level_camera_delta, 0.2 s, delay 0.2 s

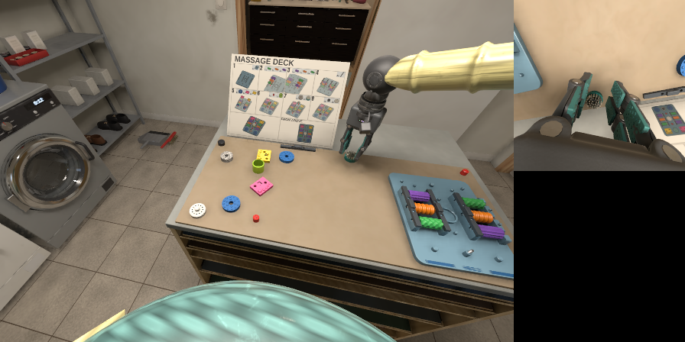R 305 445 518, 1 100 0, -77 1 64, 36. Camera 539, 0 73 69, 100 0 0

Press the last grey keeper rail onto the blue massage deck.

R409502573501454501500
